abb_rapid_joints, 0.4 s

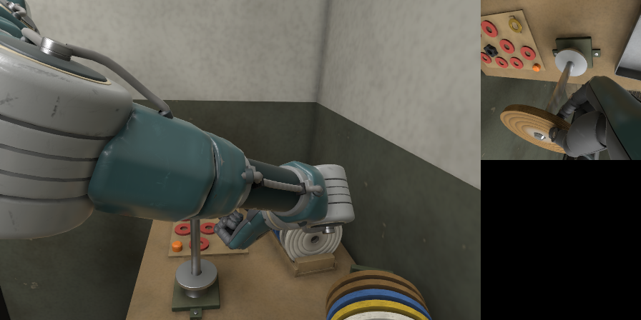R joints 47 81 -70 92 138 -83 67, 359 -275 249, -32 95 5, -2 4 -100, 0, tips 15 37 124, 16 58 125, 7 45 63, -10 43 56, -22 42 51. Torso joints 777. Base. Camera 135 -718 527, 48 80 -36, 86 -50 4
MoveAbsJ [46.7,81.4,-70.4,91.6,138.1,-83.3,66.8], vmax, fine, tool0;
g_MoveTo 0.0;
Set_thumb [15.5,37.1,124.0];
Set_index [15.8,58.0,124.8];
Set_middle [6.6,45.1,62.8];
Set_ring [-9.9,42.9,56.2];
Set_little [-21.8,41.6,50.7];
Set_torso [777.0];
Set_base [0.0,0.0,0.0];

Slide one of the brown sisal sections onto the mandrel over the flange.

MoveAbsJ [44.8,79.4,-71.3,89.1,137.5,-82.0,64.3], vmax, fine, tool0;
g_MoveTo 0.1;
Set_thumb [19.1,61.3,113.1];
Set_index [20.7,34.4,114.1];
Set_middle [6.5,45.2,62.7];
Set_ring [-10.0,42.8,56.0];
Set_little [-21.2,41.1,51.0];
